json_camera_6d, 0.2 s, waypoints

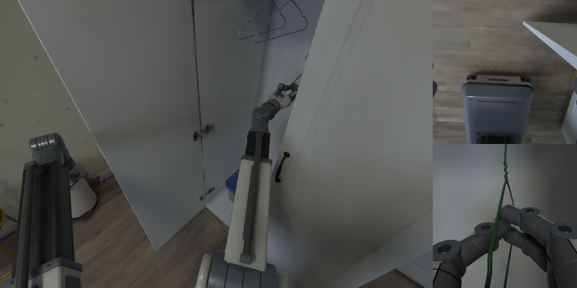R 326 -244 808, 66 -61 45, 75 44 -50, 0, tips 0 -3 145, 12 4 146, -12 5 146. L -500 189 715, 0 76 65, 68 -48 55, 126, tips 0 75 145, 12 -74 147, -12 -74 147. Camera 1437, 0 -76 -65
{"right": {"position": [0.326, -0.244, 0.808], "rotation": [-0.105, -0.660, -0.744, 0.745, 0.443, -0.498], "gripper": 0.000, "thumb": [0.000, -0.003, 0.145], "index": [0.012, 0.004, 0.146], "middle": [-0.012, 0.005, 0.146]}, "left": {"position": [-0.500, 0.189, 0.715], "rotation": [-0.729, -0.446, 0.519, 0.684, -0.475, 0.553], "gripper": 0.126, "thumb": [0.000, 0.075, 0.145], "index": [0.012, -0.074, 0.147], "middle": [-0.012, -0.074, 0.147]}}

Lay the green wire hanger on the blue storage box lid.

{"right": {"position": [0.326, -0.201, 0.848], "rotation": [-0.080, -0.689, -0.720, 0.738, 0.444, -0.507], "gripper": 0.000, "thumb": [0.000, 0.003, 0.142], "index": [0.012, -0.002, 0.144], "middle": [-0.012, 0.002, 0.144]}, "left": {"position": [-0.500, 0.190, 0.716], "rotation": [-0.729, -0.446, 0.519, 0.684, -0.476, 0.553], "gripper": 0.126, "thumb": [0.000, 0.075, 0.145], "index": [0.012, -0.074, 0.147], "middle": [-0.012, -0.074, 0.147]}}
